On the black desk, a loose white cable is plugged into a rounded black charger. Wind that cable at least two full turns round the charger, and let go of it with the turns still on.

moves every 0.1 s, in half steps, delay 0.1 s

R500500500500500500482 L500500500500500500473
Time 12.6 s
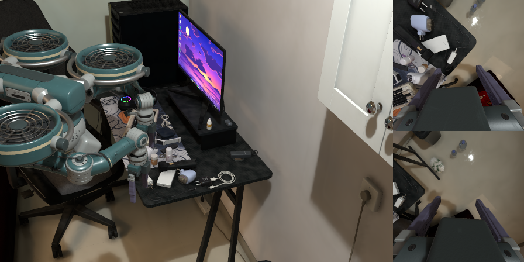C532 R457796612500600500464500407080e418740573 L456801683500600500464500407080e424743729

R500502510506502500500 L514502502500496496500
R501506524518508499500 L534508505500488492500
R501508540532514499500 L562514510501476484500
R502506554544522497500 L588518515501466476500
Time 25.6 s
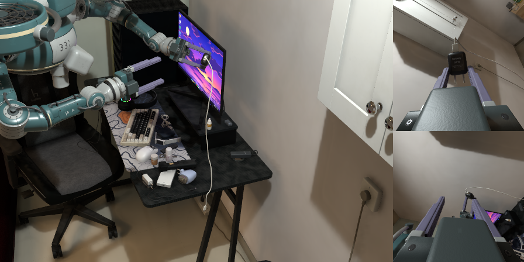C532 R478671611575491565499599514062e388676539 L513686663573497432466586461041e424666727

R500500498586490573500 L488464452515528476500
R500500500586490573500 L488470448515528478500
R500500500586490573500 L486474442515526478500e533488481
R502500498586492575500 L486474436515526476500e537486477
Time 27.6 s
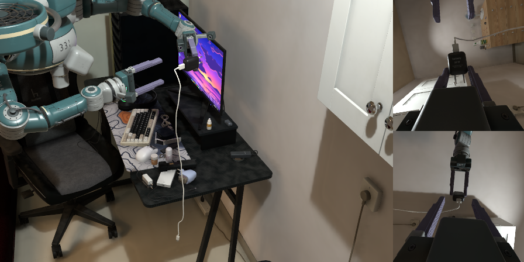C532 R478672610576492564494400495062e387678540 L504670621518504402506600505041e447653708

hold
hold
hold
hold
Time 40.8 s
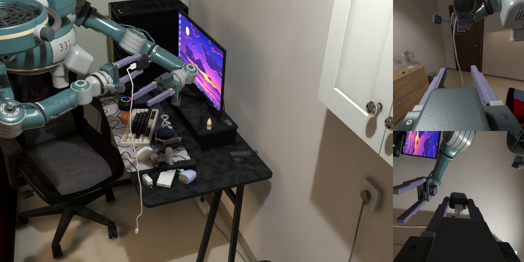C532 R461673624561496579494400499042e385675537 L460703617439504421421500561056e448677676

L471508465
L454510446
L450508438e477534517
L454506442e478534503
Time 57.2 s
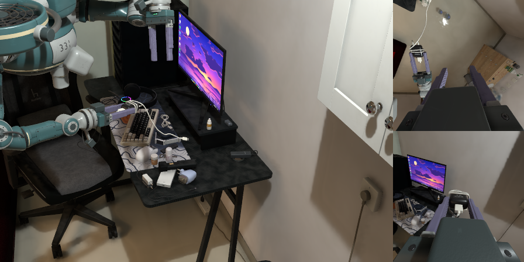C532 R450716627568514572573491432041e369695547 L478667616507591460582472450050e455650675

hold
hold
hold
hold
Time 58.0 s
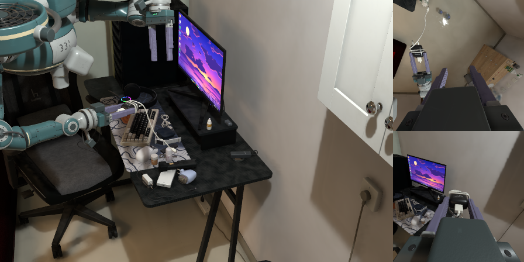C532 R450716627568514572573491432041e369695547 L478667616507591460582472450050e455650675

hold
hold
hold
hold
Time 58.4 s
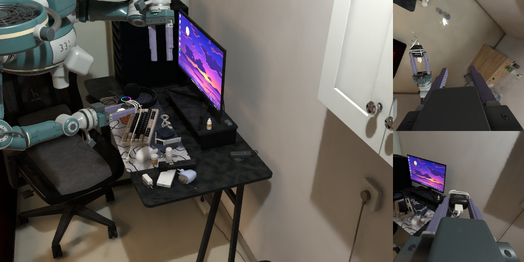C532 R450716627568514572573491432041e369695547 L478667616507591460582472450050e455650675

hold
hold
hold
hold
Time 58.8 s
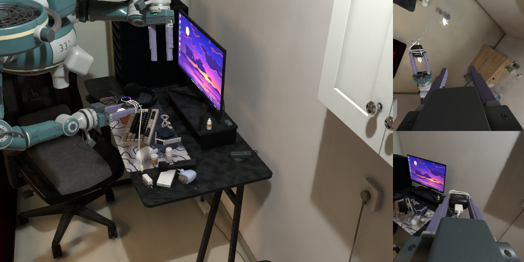C532 R450716627568514572573491432041e369695547 L478667616507591460582472450050e455650675

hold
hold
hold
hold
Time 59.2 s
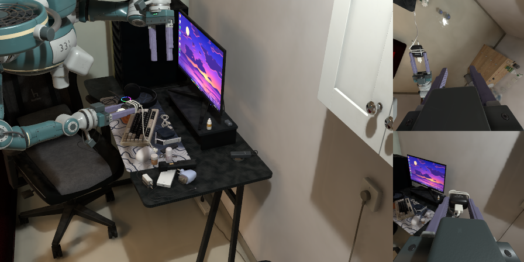C532 R450716627568514572573491432041e369695547 L478667616507591460582472450050e455650675

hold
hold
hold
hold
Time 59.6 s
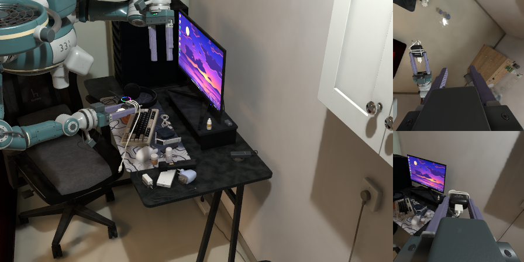C532 R450716627568514572573491432041e369695547 L478667616507591460582472450050e455650675

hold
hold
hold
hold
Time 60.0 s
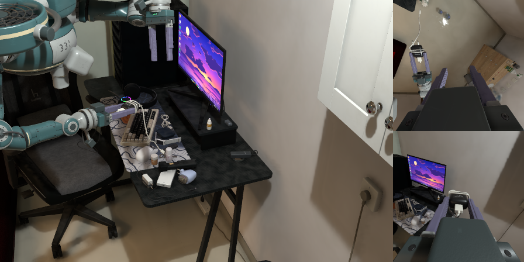C532 R450716627568514572573491432041e369695547 L478667616507591460582472450050e455650675

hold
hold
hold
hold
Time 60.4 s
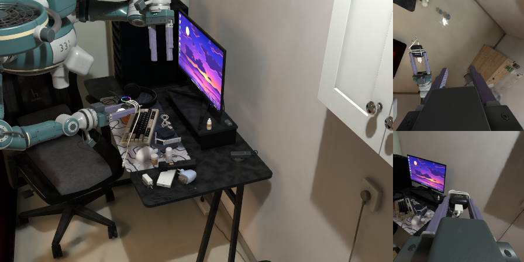C532 R450716627568514572573491432041e369695547 L478667616507591460582472450050e455650675

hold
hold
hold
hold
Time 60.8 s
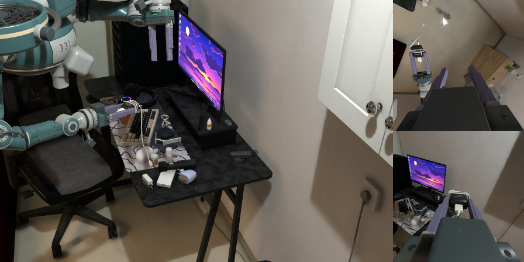C532 R450716627568514572573491432041e369695547 L478667616507591460582472450050e455650675

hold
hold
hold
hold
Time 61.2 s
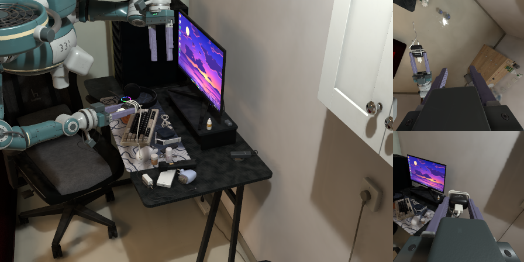C532 R450716627568514572573491432041e369695547 L478667616507591460582472450050e455650675

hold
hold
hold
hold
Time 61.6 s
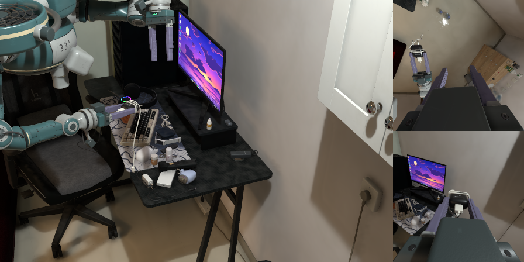C532 R450716627568514572573491432041e369695547 L478667616507591460582472450050e455650675

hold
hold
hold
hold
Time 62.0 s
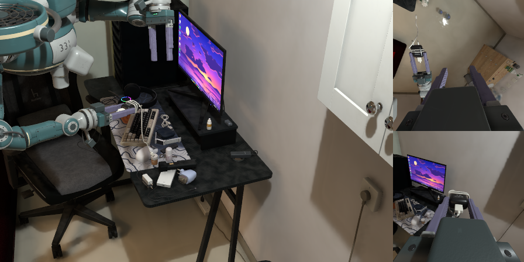C532 R450716627568514572573491432041e369695547 L478667616507591460582472450050e455650675

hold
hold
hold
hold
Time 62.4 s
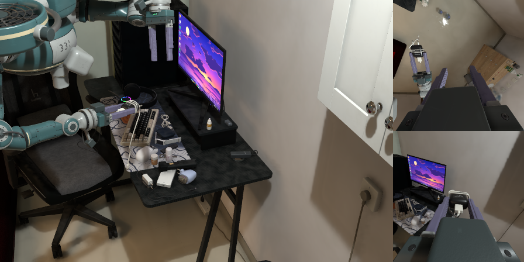C532 R450716627568514572573491432041e369695547 L478667616507591460582472450050e455650675

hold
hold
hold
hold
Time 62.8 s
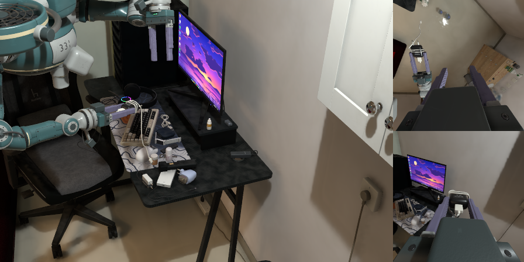C532 R450716627568514572573491432041e369695547 L478667616507591460582472450050e455650675

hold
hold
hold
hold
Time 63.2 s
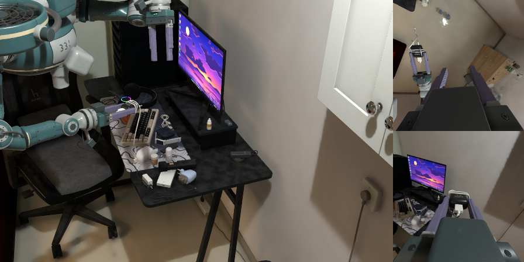C532 R450716627568514572573491432041e369695547 L478667616507591460582472450050e455650675

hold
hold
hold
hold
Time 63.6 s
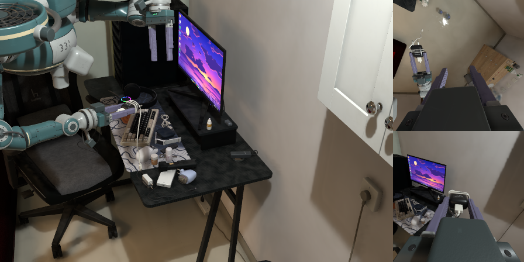C532 R450716627568514572573491432041e369695547 L478667616507591460582472450050e455650675

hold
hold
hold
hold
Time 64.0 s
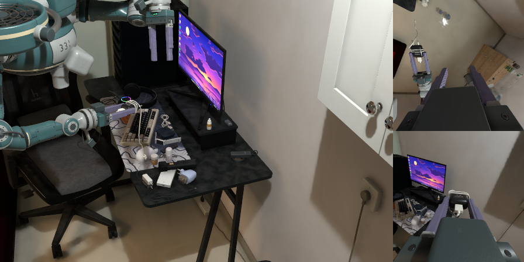C532 R450716627568514572573491432041e369695547 L478667616507591460582472450050e455650675

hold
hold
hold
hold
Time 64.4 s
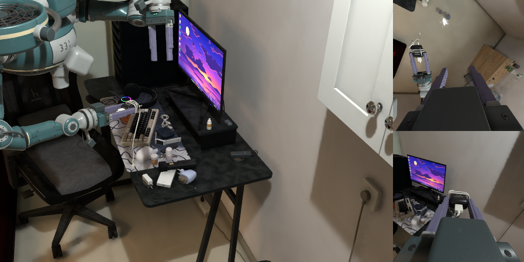C532 R450716627568514572573491432041e369695547 L478667616507591460582472450050e455650675

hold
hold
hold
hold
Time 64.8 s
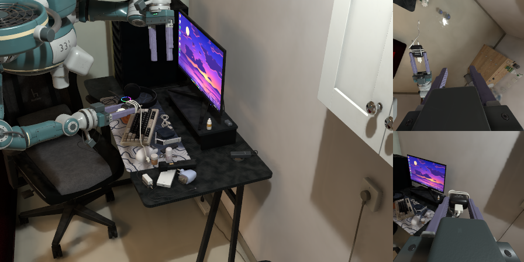C532 R450716627568514572573491432041e369695547 L478667616507591460582472450050e455650675

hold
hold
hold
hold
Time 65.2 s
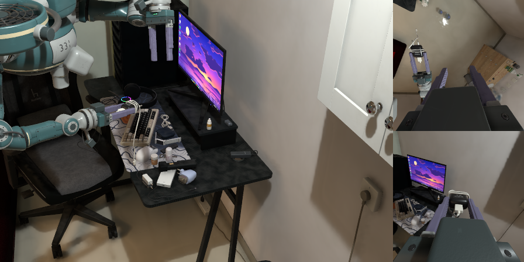C532 R450716627568514572573491432041e369695547 L478667616507591460582472450050e455650675

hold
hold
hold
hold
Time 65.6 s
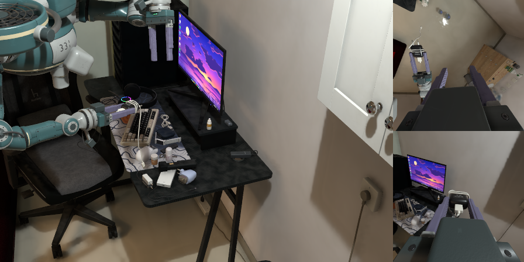C532 R450716627568514572573491432041e369695547 L478667616507591460582472450050e455650675

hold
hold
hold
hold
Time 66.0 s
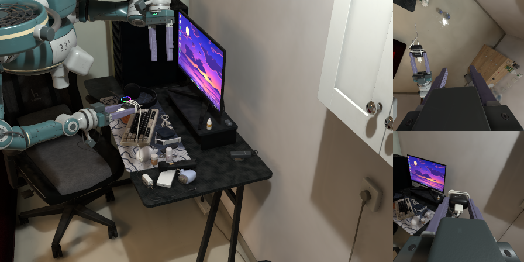C532 R450716627568514572573491432041e369695547 L478667616507591460582472450050e455650675

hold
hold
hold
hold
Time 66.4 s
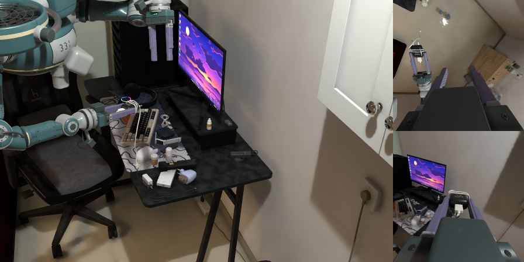C532 R450716627568514572573491432041e369695547 L478667616507591460582472450050e455650675

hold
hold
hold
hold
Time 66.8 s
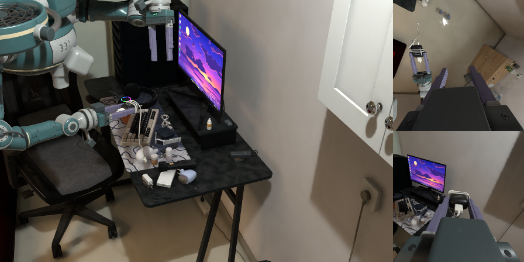C532 R450716627568514572573491432041e369695547 L478667616507591460582472450050e455650675

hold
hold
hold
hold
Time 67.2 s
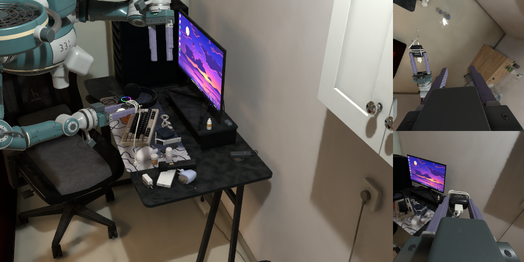C532 R450716627568514572573491432041e369695547 L478667616507591460582472450050e455650675

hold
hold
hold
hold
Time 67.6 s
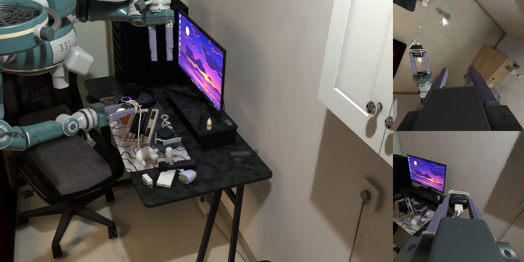C532 R450716627568514572573491432041e369695547 L478667616507591460582472450050e455650675

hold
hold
L500518512496498502500e499518526
L499540526492498506500e498530552
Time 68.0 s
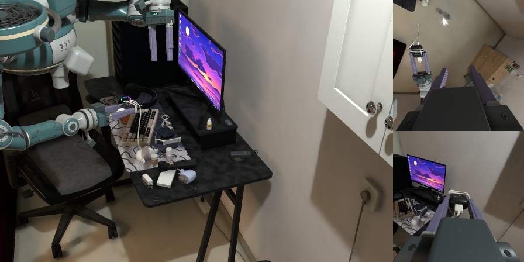C532 R450716627568514572573491432041e369695547 L478668616507591459582472450050e455651676

R500500500 L497570542486496512500e491546588
L496586552481496517500e479560599
L496598560479496519500
L496596560479496517500
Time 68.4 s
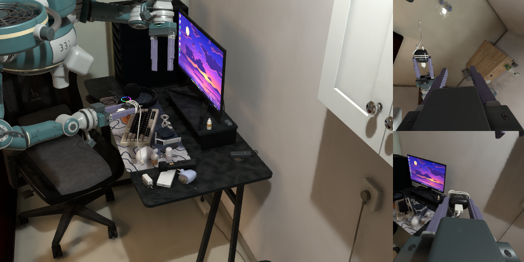C532 R450716627568514572573491432041e369695547 L477686627498585447586475456050e451662694

L494598560479494517500
L490596558479494519500
L484598552477494521500
L476602547473494523500e438548548
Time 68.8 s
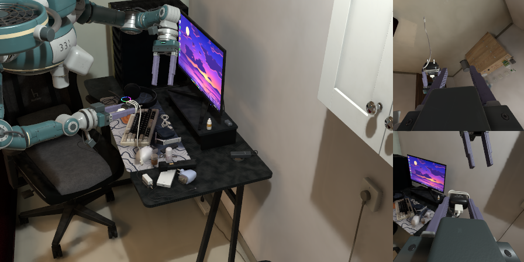C532 R450716627568514572573491432041e369695547 L476703637491577436590480463050e440673709

L465602535469494527500
L455600525467492529500
L445596516467492531500
L442594514465490533500
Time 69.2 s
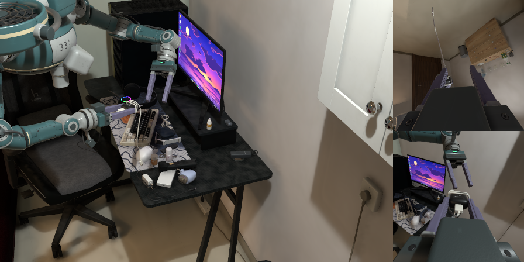C532 R450716627568514572573491432041e369694547 L467722643482557420595490471050e428683714

L450576508471492527500
L462556507477494519500
L482530501488498510500
L492512502
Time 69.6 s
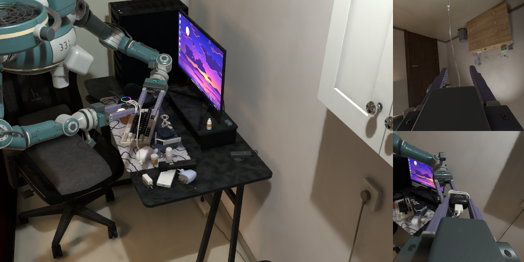C532 R450716627568514572573491432041e369694547 L459734644479540411597499476050e422691711

hold
hold
hold
L497502482
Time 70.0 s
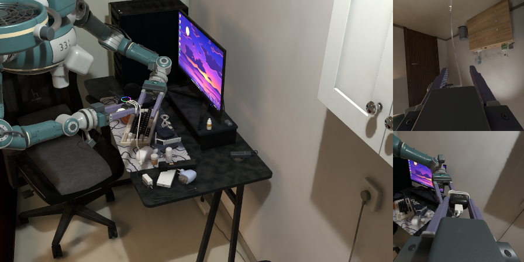C532 R450716627568514572573491432041e369695547 L459734644478540411597500476050e422691711

L493506464
L486508444
L484510437
L486508442
